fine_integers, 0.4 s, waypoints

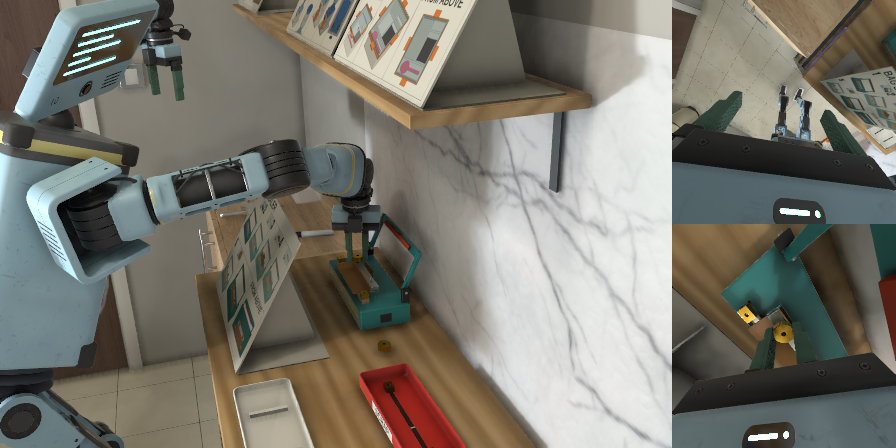R 628 -296 93, 0 1 -100, 66 -75 -1, 24. L 451 192 455, 0 0 -100, 0 -100 0, 110. Base. Camera -401 -1426 799, 60 70 -38, 74 -67 -5
62803,-29594,9273,-29264,-11097,-2,2426,45079,19243,45504,31409,1,7,11000,0,0,0

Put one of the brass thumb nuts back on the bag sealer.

62806,-29593,9273,-29252,-11122,18,3926,45105,19235,45491,31411,-1,3,11000,-7,-3,-1
